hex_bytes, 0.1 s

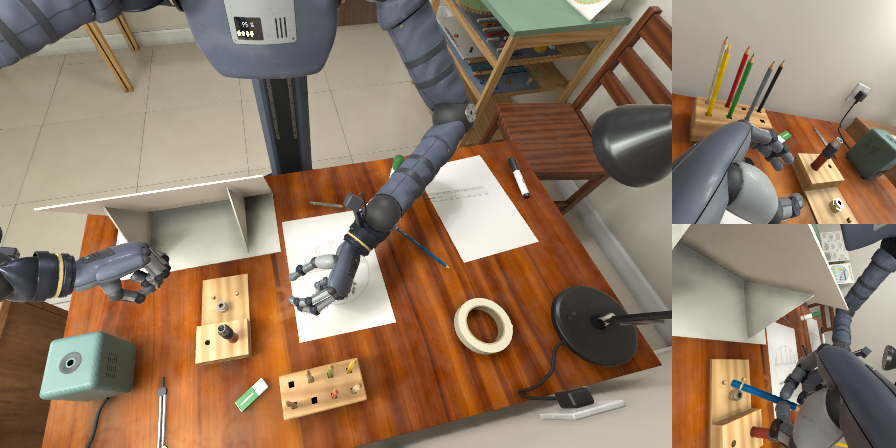R -288 548 190, 41 88 -22, 54 -4 84, 0, tips 18 36 106, 19 54 108, 7 44 68, -10 41 60, -21 40 55. L -60 605 210, -89 43 -13, -14 0 99, 33, tips 15 -23 124, 24 -71 125, 6 -71 125, -10 -40 66, -21 -39 60. Base. Camera 708, 2 86 51, 100 -3 0

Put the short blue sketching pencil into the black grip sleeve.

77780D8177F473E7FBFF3800800800800800800800800800800800800800800800800800800800800800A78800800800800800800800800800800800800800800800800800800
